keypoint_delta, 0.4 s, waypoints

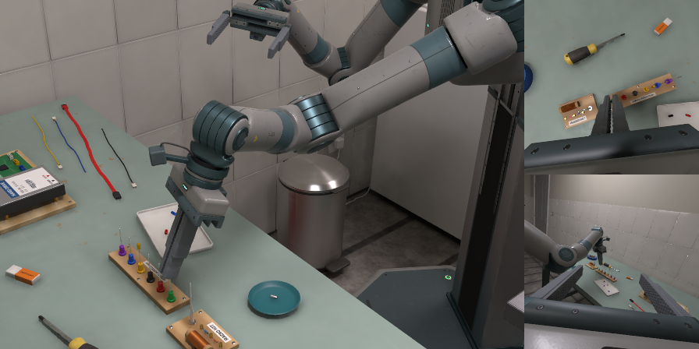R -39 565 1501, -29 7 -96, -95 -11 28, 128. L -145 749 948, -34 93 -17, -46 0 89, 5. Camera 828, 1 51 86, 100 -1 0

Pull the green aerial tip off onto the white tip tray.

R500500500499500501499500501 L500480500503500495498500504
